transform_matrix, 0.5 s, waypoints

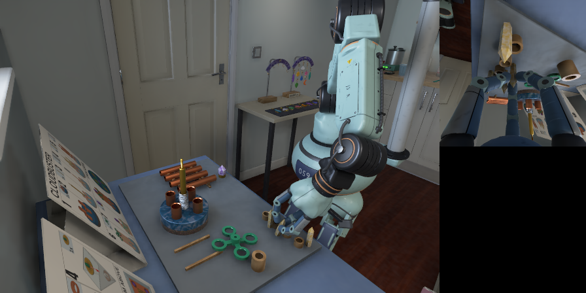R 457 196 59, 18 -45 -87, 97 -8 25, 9, tips 0 -12 147, 12 8 147, -10 5 146. Base. Camera 896 515 509, -54 -72 -43, -80 60 1
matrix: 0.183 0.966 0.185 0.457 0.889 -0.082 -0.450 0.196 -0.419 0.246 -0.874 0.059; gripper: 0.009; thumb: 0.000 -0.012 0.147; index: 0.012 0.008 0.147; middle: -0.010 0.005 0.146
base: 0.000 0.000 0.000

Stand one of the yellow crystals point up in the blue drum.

matrix: 0.183 0.966 0.185 0.460 0.889 -0.082 -0.450 0.195 -0.419 0.246 -0.874 0.075; gripper: 0.000; thumb: 0.000 -0.009 0.145; index: 0.008 0.004 0.145; middle: -0.007 0.005 0.145
